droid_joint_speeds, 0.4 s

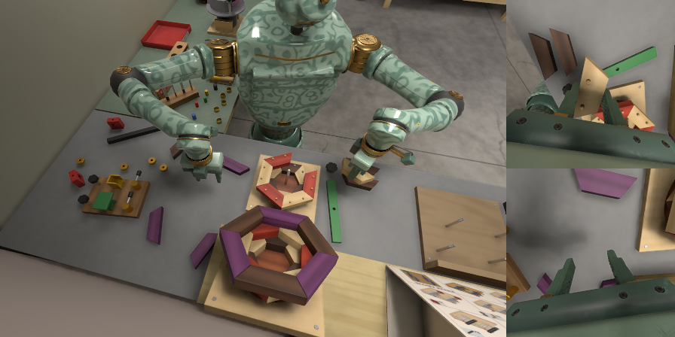R joints 123 59 -102 110 136 -110 94, 491 -289 120, -1 1 -100, 14 99 0, 55. L joints 104 36 -72 104 146 -137 -15, 507 161 155, 0 0 -100, 71 -71 0, 36. Torso joints 211. Base. Camera 852 -160 790, -50 2 -87, 4 100 -1

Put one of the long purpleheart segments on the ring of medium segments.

[-0.24, 0.13, 0.14, -0.85, -0.11, -0.14, -1.11, 0.50, 0.15, -0.46, -0.13, 0.14, 0.04, 0.19, 0.48, 0.76, 0.001, 0.000, 0.000, 0.000]
